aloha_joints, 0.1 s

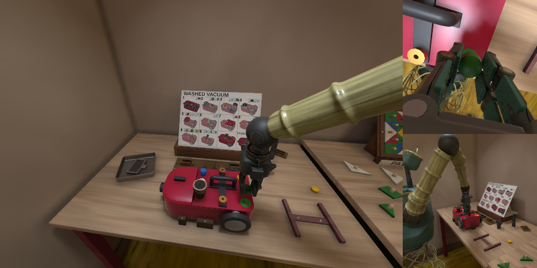R joints 150 18 43 129 -46 -48 57, 510 -17 195, 1 0 -100, 20 -98 0, 29. Torso joints 590. Base. Camera 134 30 625, 81 28 -52, 33 -94 0
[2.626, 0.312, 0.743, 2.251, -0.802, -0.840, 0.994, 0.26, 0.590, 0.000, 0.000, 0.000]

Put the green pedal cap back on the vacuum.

[2.624, 0.303, 0.742, 2.254, -0.804, -0.829, 1.001, 0.17, 0.590, 0.000, 0.000, 0.000]
